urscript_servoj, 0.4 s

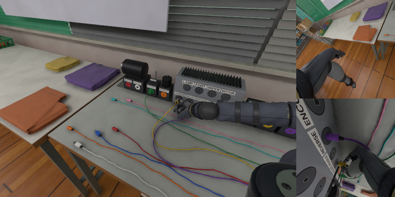R joints 74 90 -98 120 -156 35 71, 535 -438 851, 100 -5 -2, -2 0 -100, 3, tips 15 34 124, 16 59 125, 7 45 63, -10 43 56, -22 41 52. L joints 20 117 17 90 116 -88 8, 389 478 1223, 0 0 -100, -100 0 0, 96, tips 15 12 123, 21 -106 124, 4 -106 125, -13 -107 122, -28 -104 102. Torso joints 582. Base. Head -28 38. Camera 126 -40 1306, 69 -37 -62, -47 -88 0
servoj([1.2873, 1.5625, -1.7131, 2.0972, -2.7204, 0.6184, 1.2368]) # right
rq_move(248) # right
set_thumb([0.015, 0.034, 0.124]) # right
set_index([0.016, 0.059, 0.125]) # right
set_middle([0.007, 0.045, 0.063]) # right
set_ring([-0.010, 0.043, 0.056]) # right
set_little([-0.022, 0.041, 0.052]) # right
servoj([0.3492, 2.0433, 0.2882, 1.5747, 2.0206, -1.5308, 0.1333]) # left
rq_move(0) # left
set_thumb([0.015, 0.012, 0.123]) # left
set_index([0.021, -0.106, 0.124]) # left
set_middle([0.004, -0.106, 0.125]) # left
set_ring([-0.013, -0.107, 0.122]) # left
set_little([-0.028, -0.104, 0.102]) # left
set_torso([0.582])
set_base([0.000, 0.000, 0.0000])
set_head([-0.4885, 0.6658])

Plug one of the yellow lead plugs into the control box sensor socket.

servoj([1.2954, 1.5651, -1.7014, 2.0690, -2.6481, 0.5957, 1.1866]) # right
rq_move(255) # right
set_thumb([0.020, 0.071, 0.106]) # right
set_index([0.023, 0.023, 0.105]) # right
set_middle([0.007, 0.044, 0.064]) # right
set_ring([-0.010, 0.043, 0.057]) # right
set_little([-0.022, 0.042, 0.051]) # right
servoj([0.3464, 2.0456, 0.2897, 1.5755, 2.0219, -1.5292, 0.1349]) # left
set_base([0.000, 0.000, -0.0006])
set_head([-0.4866, 0.6661])
